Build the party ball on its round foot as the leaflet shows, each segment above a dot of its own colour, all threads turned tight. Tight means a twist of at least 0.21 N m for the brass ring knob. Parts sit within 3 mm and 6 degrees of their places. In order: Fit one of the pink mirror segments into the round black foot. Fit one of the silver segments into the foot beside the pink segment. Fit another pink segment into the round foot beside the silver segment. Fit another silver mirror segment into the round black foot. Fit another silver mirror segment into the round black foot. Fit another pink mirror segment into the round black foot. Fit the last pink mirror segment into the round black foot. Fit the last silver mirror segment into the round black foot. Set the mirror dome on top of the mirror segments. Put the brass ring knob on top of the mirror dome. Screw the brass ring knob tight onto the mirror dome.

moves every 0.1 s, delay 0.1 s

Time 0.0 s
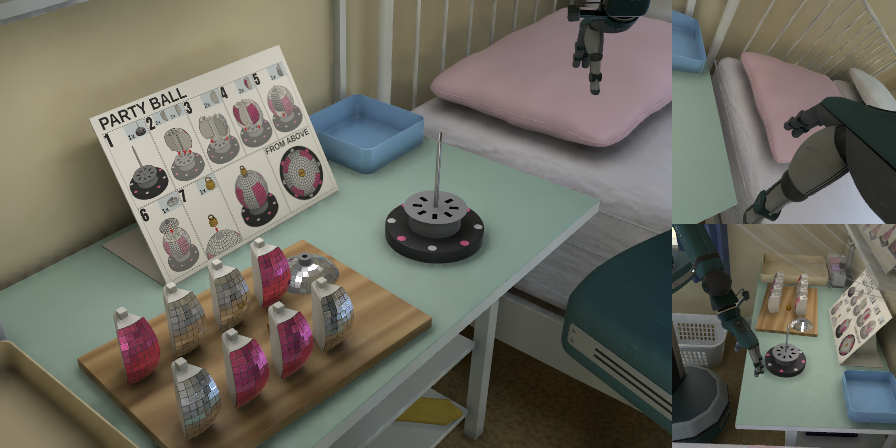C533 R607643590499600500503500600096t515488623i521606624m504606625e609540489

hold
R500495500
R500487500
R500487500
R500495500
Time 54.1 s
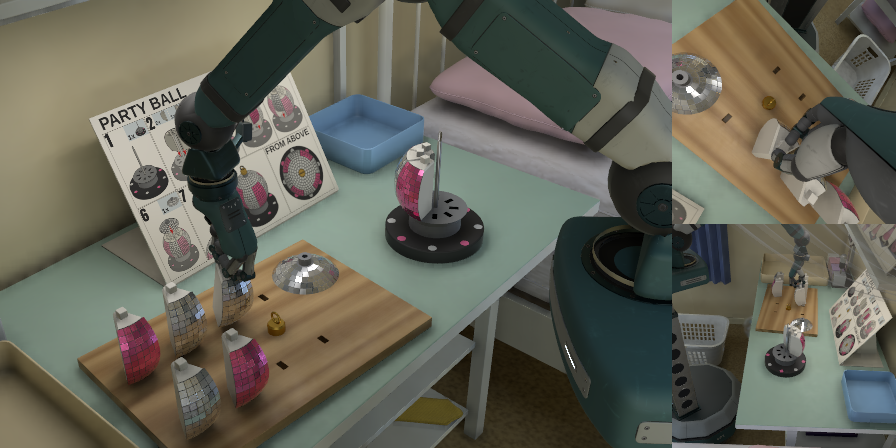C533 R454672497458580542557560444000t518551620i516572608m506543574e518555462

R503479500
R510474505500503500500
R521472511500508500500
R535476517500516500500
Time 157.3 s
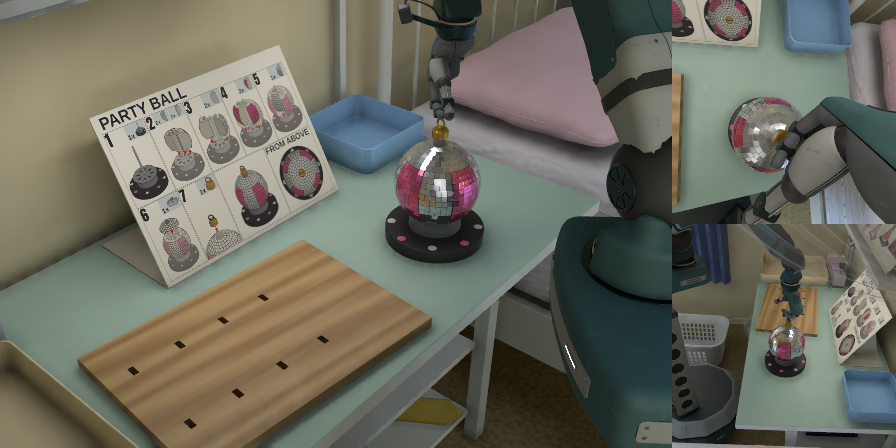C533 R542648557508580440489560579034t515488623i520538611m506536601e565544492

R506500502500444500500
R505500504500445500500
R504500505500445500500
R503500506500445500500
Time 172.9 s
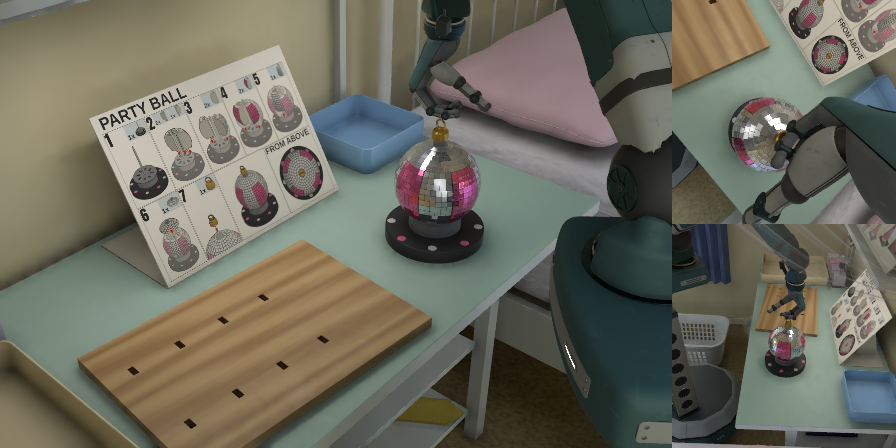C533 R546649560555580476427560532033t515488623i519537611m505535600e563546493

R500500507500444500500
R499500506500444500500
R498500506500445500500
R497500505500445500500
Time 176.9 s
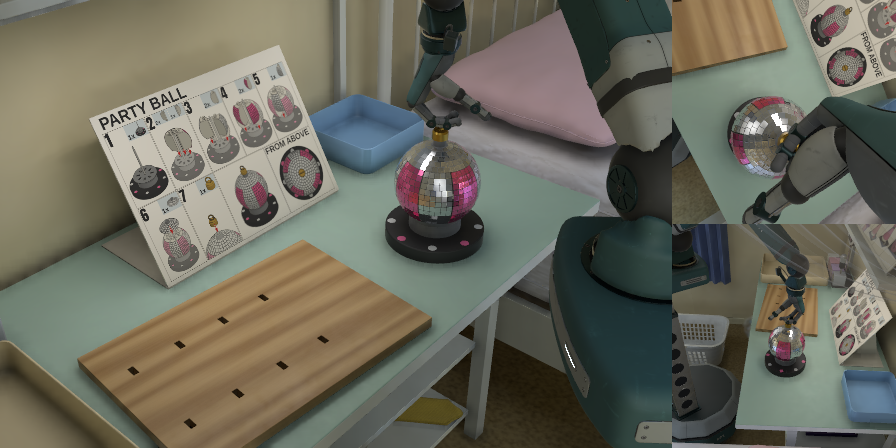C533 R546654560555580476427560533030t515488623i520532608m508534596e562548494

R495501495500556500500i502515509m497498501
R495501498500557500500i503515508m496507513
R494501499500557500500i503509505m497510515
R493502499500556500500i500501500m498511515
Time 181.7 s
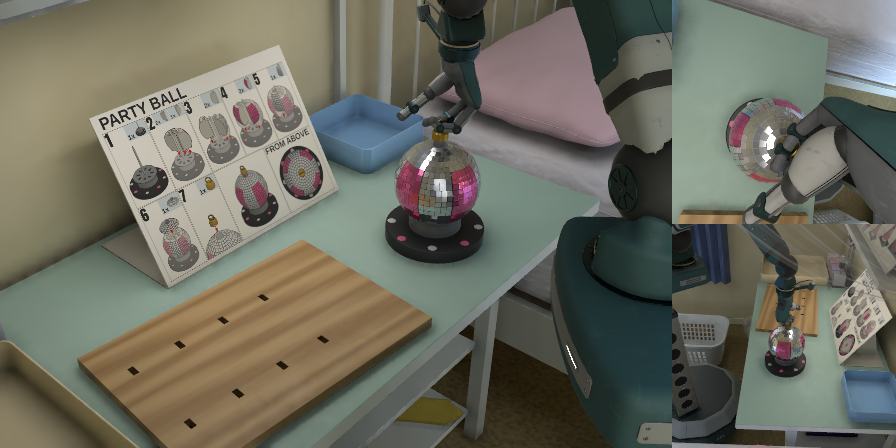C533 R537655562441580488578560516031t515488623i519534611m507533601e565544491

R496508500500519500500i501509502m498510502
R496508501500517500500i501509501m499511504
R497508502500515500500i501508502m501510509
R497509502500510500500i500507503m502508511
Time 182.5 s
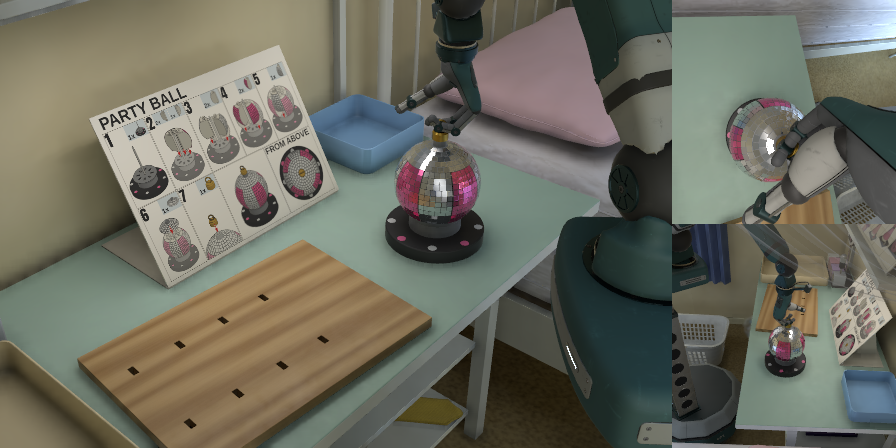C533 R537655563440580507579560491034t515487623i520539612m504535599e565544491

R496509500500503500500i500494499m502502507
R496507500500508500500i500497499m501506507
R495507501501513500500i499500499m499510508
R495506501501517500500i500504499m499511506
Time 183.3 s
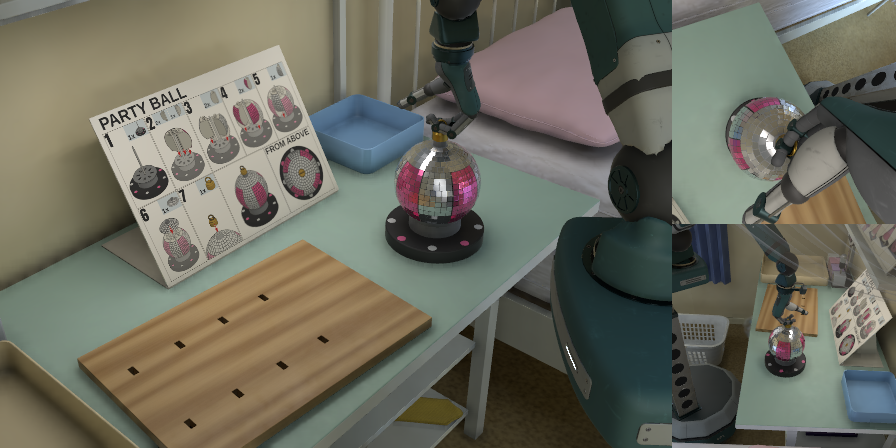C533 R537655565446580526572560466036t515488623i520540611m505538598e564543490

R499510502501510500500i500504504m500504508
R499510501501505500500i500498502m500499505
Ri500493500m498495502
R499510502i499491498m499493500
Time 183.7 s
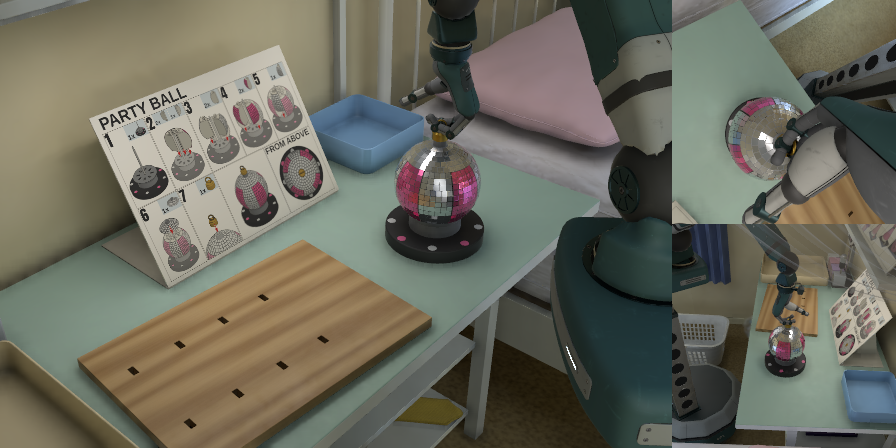C533 R537655565449580531568560458036t515488623i520540612m505537600e564543490

Ri498492498m499494501
R497508503501504500500i500494497m500496502
R498506502501508500500i501499497m502502505
R498505503501510500500i501506500m502509507
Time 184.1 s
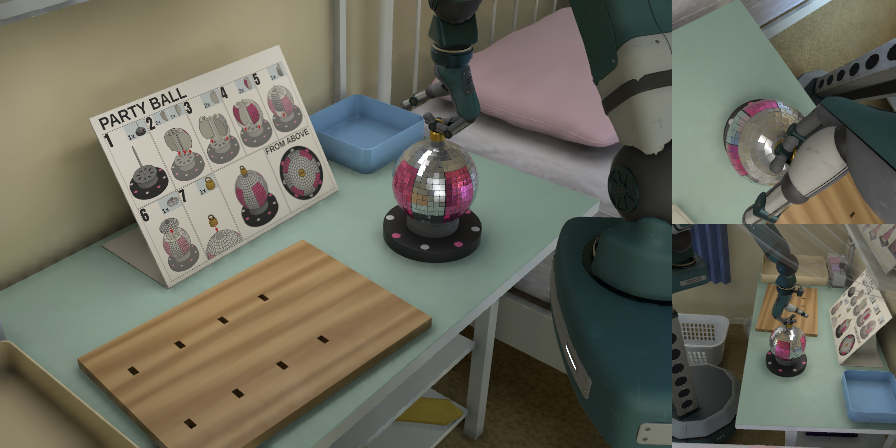C533 R537656565449580532567560457028t515488623i519533611m504529598e564544490

R499504503500511500500i501509502m502511507
R500505502499510500500i502509502m501511506
Ri502510503m499511505
Ri500509504m498511508
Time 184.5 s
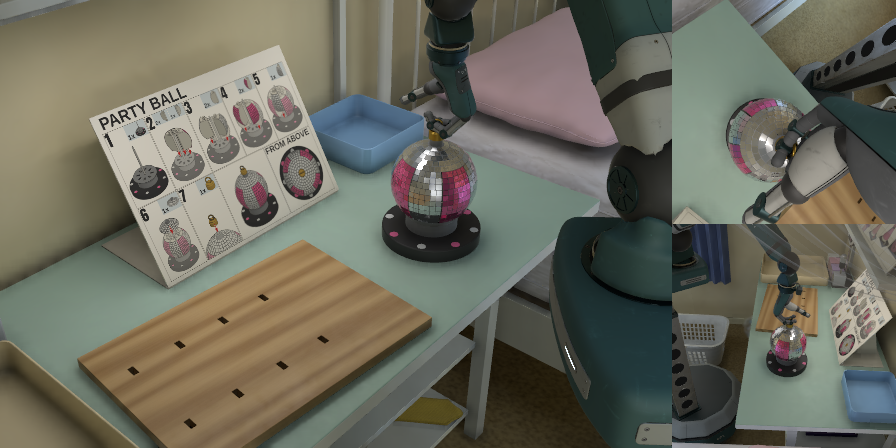C533 R536655566453579538563561451035t515488623i520540610m507536598e563543490

Ri500506506m497510511
Ri500501504m499507510
R503510499499500500500i500496501m500504508
R502510499499496500500i500493499m498501506
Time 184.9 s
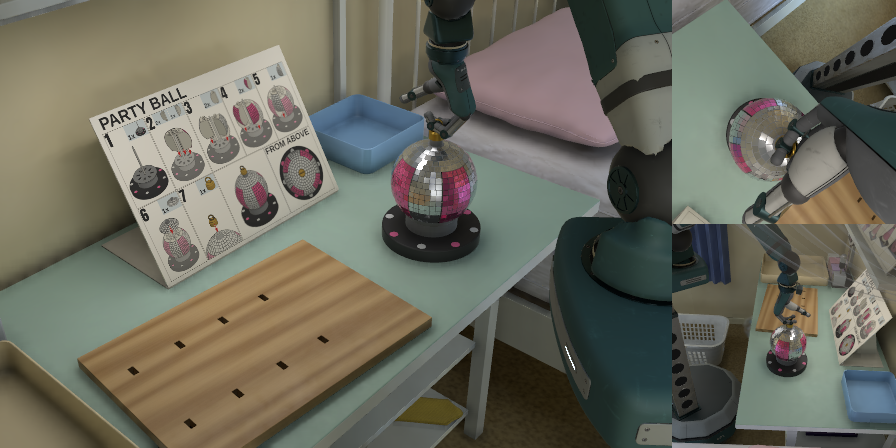C533 R536654566452580538563561451037t515488623i520541614m507538599e563543490

R502509499499493500500i500492497m498499505
R501505500500495500500i501493497m499500505
R500500500500498500500i501498498m501503508
R499494501i500503499m502508511
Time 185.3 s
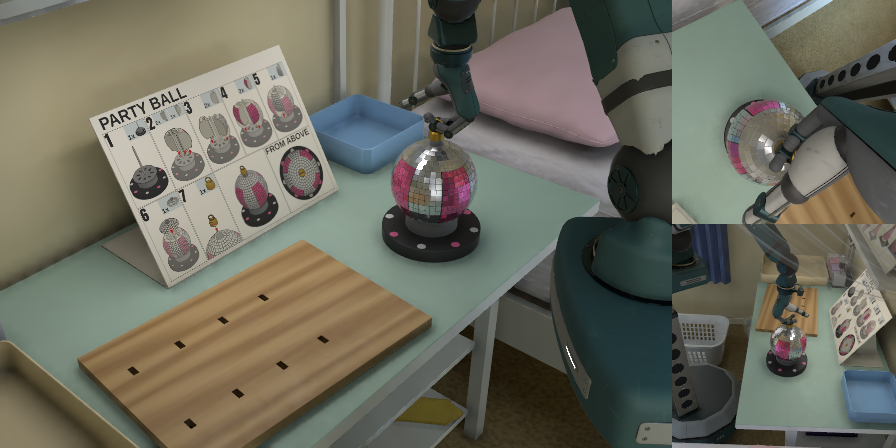C533 R537656565448580531568560459029t515488623i520533611m503531597e564544490

R499488500i500509502m502513513
R499481500i501509502m501512510
R501478500i501508502m500510503
R501474501i500502500m500501495
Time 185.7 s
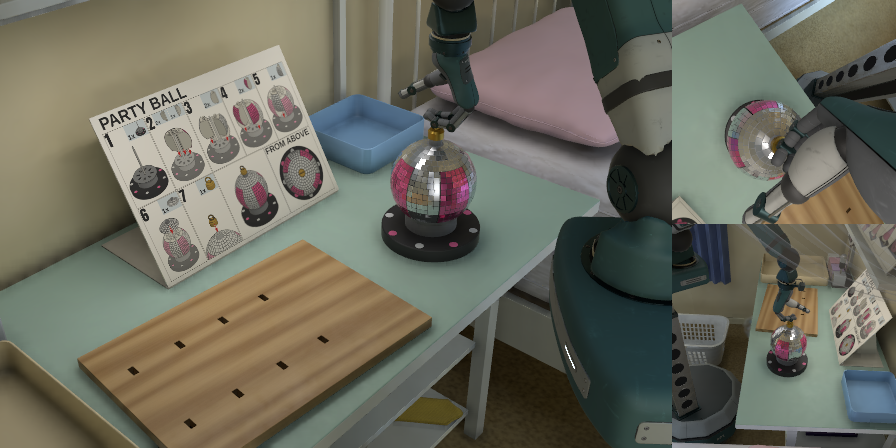C533 R536650565449580532568560458040t515488623i520542613m505544610e564542488

R501469501i500497499m500496493
R500461500i499495499
R500462500
R500471500
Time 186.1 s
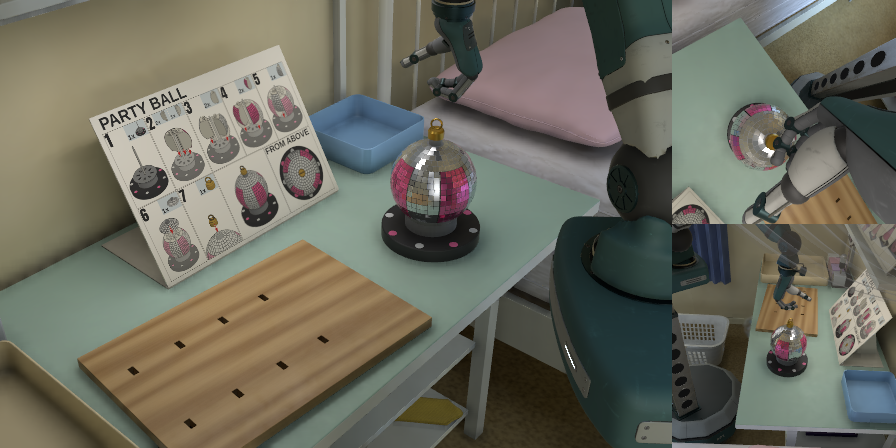C533 R537635565449580532568560458038t515488623i520540612m505541603e566537483

R500482500i500499500
Ri500499500
hold
hold
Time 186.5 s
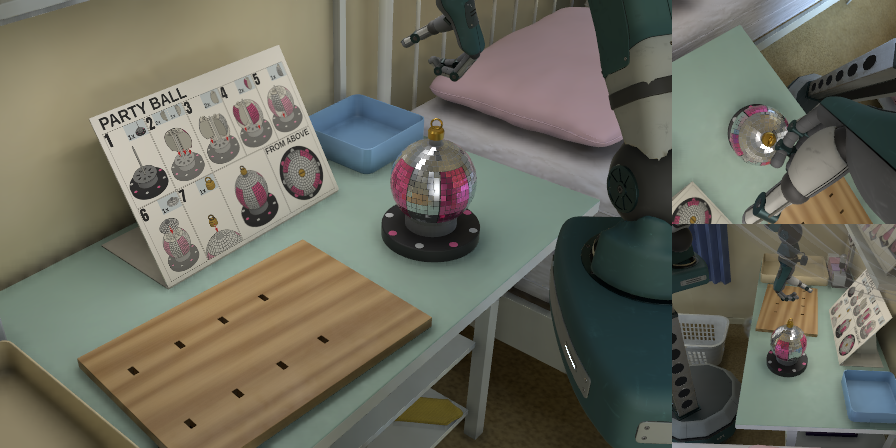C533 R537629565449580532568560458037t515488623i520538612m505541603e567535480

hold
hold
hold
hold
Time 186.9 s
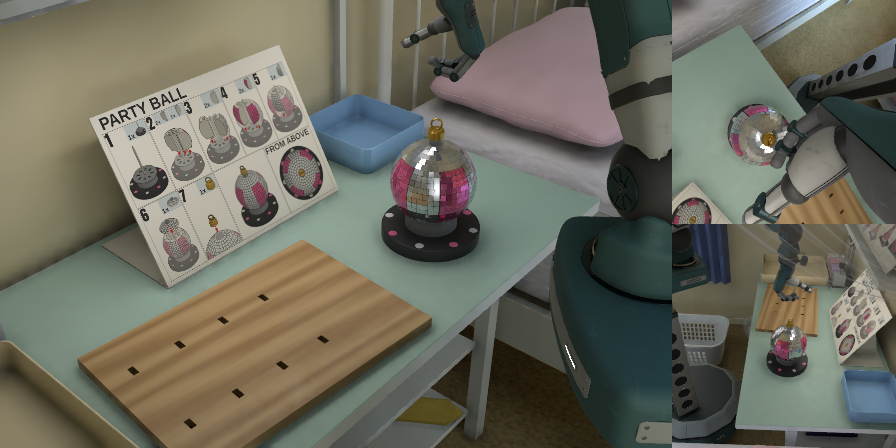C533 R537629565449580532568560458036t515488623i520538612m505541603e567535480

hold
hold
hold
hold
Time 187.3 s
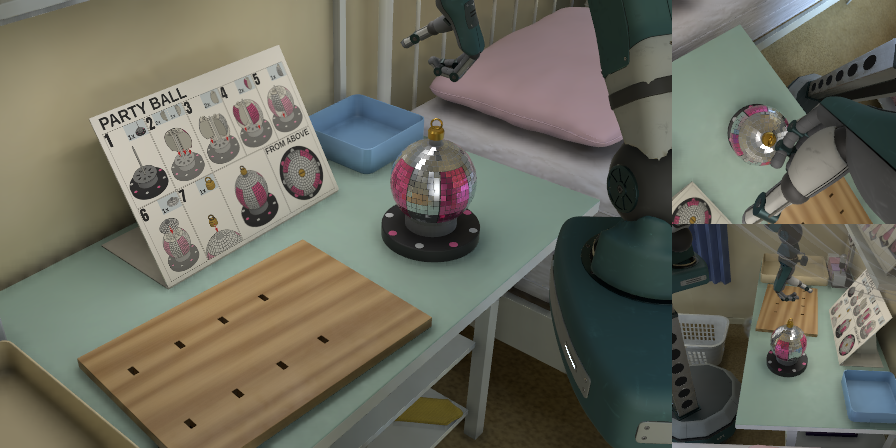C533 R537629565449580532568560458036t515488623i520538612m505541603e567535480

done
